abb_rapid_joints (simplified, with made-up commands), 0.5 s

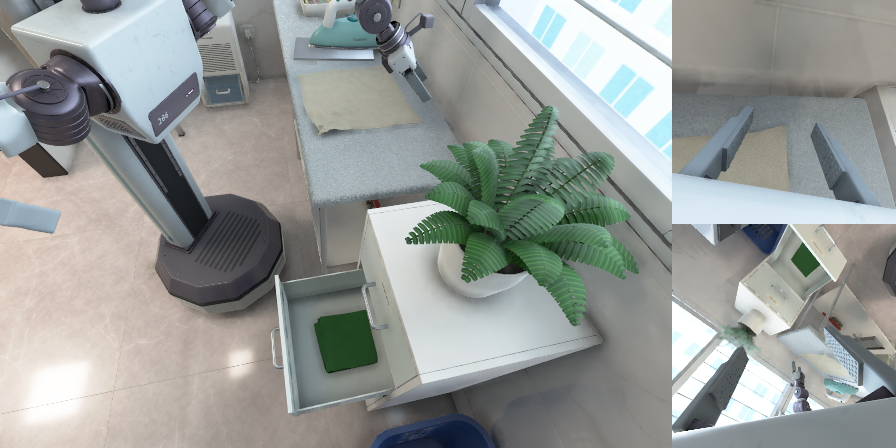R joints 59 113 -7 117 -77 45 40, 333 -415 677, 63 39 -67, -77 16 -62, 104. L joints 126 34 -124 98 -65 -14 -13, 670 281 499, 64 20 -74, 29 -96 0, 76. Torso joints 538. Camera 694 -490 962, -17 53 -83, 94 34 2
T_ROB_R: MoveAbsJ [59.1,112.9,-6.6,116.7,-76.7,45.0,39.7], v10, fine, tool0;
T_ROB_R: g_MoveTo 104.0;
T_ROB_L: MoveAbsJ [125.6,34.2,-123.5,98.3,-64.6,-14.3,-12.6], v10, fine, tool0;
T_ROB_L: g_MoveTo 76.4;
Set_torso [538.3];

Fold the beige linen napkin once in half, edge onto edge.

T_ROB_R: MoveAbsJ [82.0,104.1,-22.6,118.3,-76.1,44.4,-4.9], v200, fine, tool0;
T_ROB_L: MoveAbsJ [125.5,34.3,-123.6,98.4,-64.6,-14.5,-12.5], v10, fine, tool0;
